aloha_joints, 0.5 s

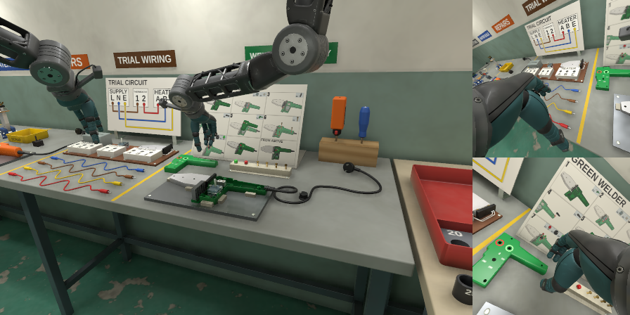R joints -1 -2 -51 78 -40 -76 90, 360 13 92, 0 -1 -100, 86 -50 0, 46, tips 15 16 124, 24 77 125, 6 77 125, -10 40 66. L joints -55 62 -15 130 -29 -44 100, 223 300 195, 5 -14 -99, -97 -25 -1, 96, tips 15 12 123, 21 -106 124, 4 -106 125, -13 -107 122. Torso joints 637. Base. Camera -571 6 399, 93 -10 -36, -13 -99 -4
[-0.967, 1.087, -0.263, 2.275, -0.498, -0.769, 1.749, 1.00, 0.015, 0.012, 0.123, 0.021, -0.106, 0.124, 0.004, -0.106, 0.125, -0.013, -0.107, 0.122, -0.018, -0.038, -0.894, 1.353, -0.701, -1.334, 1.576, 0.48, 0.015, 0.016, 0.124, 0.024, 0.077, 0.125, 0.006, 0.077, 0.125, -0.010, 0.040, 0.066, 0.637, 0.000, 0.000, 0.000]

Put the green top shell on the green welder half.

[-0.970, 1.090, -0.260, 2.277, -0.497, -0.769, 1.751, 1.00, 0.015, 0.012, 0.123, 0.021, -0.106, 0.124, 0.004, -0.106, 0.125, -0.013, -0.107, 0.122, 0.287, -0.123, -1.098, 0.940, -0.481, -1.196, 1.788, 0.48, 0.015, 0.016, 0.124, 0.024, 0.077, 0.125, 0.006, 0.077, 0.125, -0.010, 0.040, 0.066, 0.637, 0.000, 0.000, 0.000]
